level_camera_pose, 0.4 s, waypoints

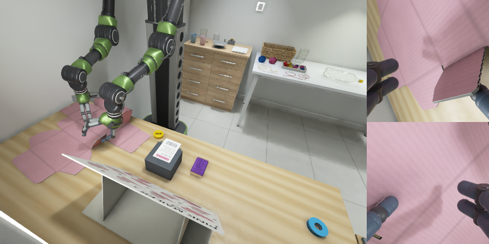R -451 582 677, 18 91 -39, 39 -42 -82, 66, tips 0 -42 145, 12 41 146, -12 41 146. L -355 548 527, -70 69 -19, 66 73 17, 67, tips 0 44 145, 12 -41 147, -12 -41 147. Base. Camera 619, 5 64 77, 100 -7 0
R387646419518591461539458418066t500500500i500500500m500500500 L411637382430569481566573517067t500500500i500500500m500500500 B500500500

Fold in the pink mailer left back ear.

R388649420519589459538455419082t500485500 L398640389434573483570569518065t500498500
